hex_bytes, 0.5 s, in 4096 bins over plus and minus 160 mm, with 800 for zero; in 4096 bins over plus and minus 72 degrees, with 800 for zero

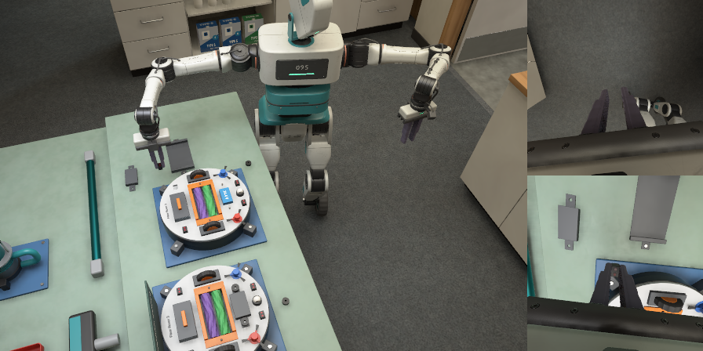R -422 1312 1158, 0 100 1, 97 0 25, 15. L 550 1232 1214, 0 100 0, -93 0 -36, 25. Base. Camera 1440, -1 77 64, 100 1 0

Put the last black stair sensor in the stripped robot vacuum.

39CA078008048047CAFF9800800800800800800CDA800800800
